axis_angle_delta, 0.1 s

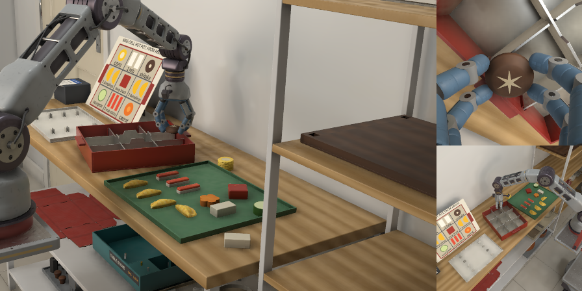R 936 284 86, 0 0 -100, -64 77 0, 39, tips 18 -27 146, 18 28 146, -18 27 146, -18 -27 146. Base. Camera -49 -1326 657, 55 77 -31, 82 -57 4

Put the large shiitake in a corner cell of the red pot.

position: 0.4 4.2 0.0; rotation: 0.00 0.00 1.00 19.0; gripper: 2.4; thumb: 0.0 0.2 -0.1; index: 0.0 -0.3 -0.1; middle: 0.0 -0.2 0.0; ring: 0.0 0.2 0.0
base: 0.0 0.0 0.0
